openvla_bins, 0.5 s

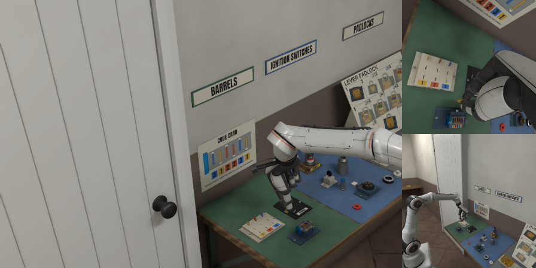R 280 228 1666, 33 91 26, -19 -20 96, 0, tips 21 58 176, 23 76 178, 9 62 95, -14 60 84, -31 57 77. Base. Camera 1144, -8 -87 -49

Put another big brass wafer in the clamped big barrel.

145 129 123 147 192 152 0 128 128 128 128 128 128 128 128 128 128 128 128 128 128 128 128 128 128
